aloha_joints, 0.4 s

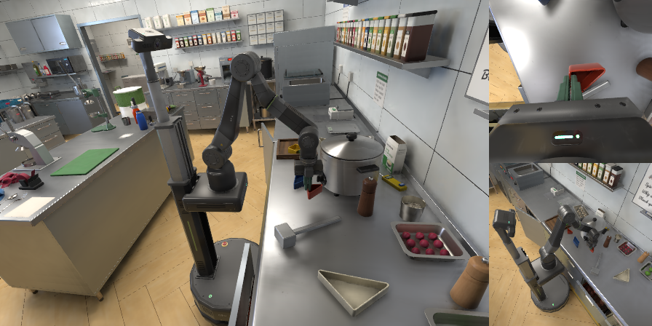R joints 10 33 97 -1 51 -101, 480 -144 115, 0 -1 -100, 100 1 0, 3. Torso joints 537. Base. Camera 398 -993 715, -18 86 -48, 98 14 -11
[0.180, 0.574, 1.686, -0.009, 0.884, -1.755, 0.03, 0.537, 0.000, 0.000, 0.000]

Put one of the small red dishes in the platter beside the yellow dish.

[-0.080, 0.474, 1.857, -0.006, 0.811, -1.298, 0.00, 0.537, 0.000, 0.000, 0.000]
